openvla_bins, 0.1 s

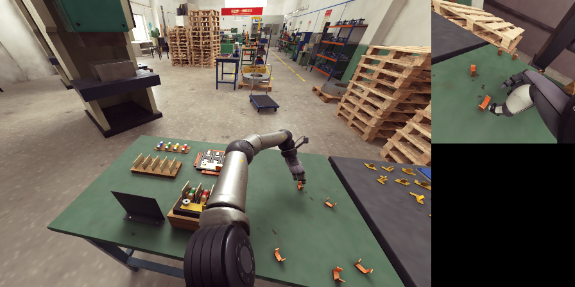R 386 154 650, 47 73 51, -11 61 -78, 25, tips 13 13 105, 13 65 105, 6 36 62, -8 34 55. Base. Head -80 38. Camera 1457, 0 -79 -62

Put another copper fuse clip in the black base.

134 134 133 128 130 130 80 128 128 128 128 128 128 128 128 128 128 128 128 128 128 128 128 128
